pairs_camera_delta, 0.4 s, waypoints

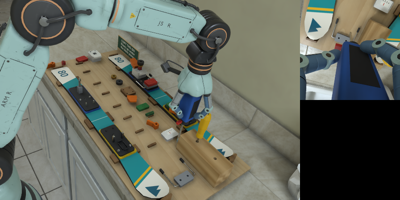R 105 35 776, -11 76 64, 87 -24 44, 38, tips 0 -22 143, 31 7 145, -18 20 144. Base. Camera 750, 13 -77 -62

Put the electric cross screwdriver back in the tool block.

position x=+119 y=+33 z=+7 rotation rx=-0.7 ry=+4.3 rz=+2.5 grip=-15 thumb thumb_x=+0 thumb_y=+35 thumb_z=-24 index index_x=-51 index_y=-21 index_z=-41 middle middle_x=+40 middle_y=-31 middle_z=-40 | base forward=+0 left=+0 turn_left=+0.0
